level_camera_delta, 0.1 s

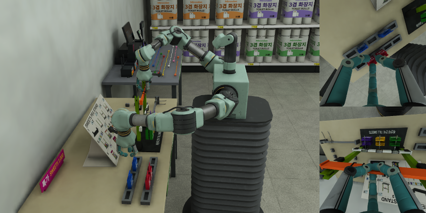R -109 719 1705, -1 98 21, -60 16 -78, 2, tips 0 -7 145, 5 2 145, -12 8 146. L -175 840 1235, 3 95 31, 10 -32 94, 16, tips 0 16 147, 14 -8 147, -14 -8 147. Base. Camera 1052, -1 44 90, 100 3 0

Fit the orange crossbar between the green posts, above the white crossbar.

R487505503500501501531t500525482i469484471m532480472 L500500500500500500499t500500500i500500499m500500500 B500500500
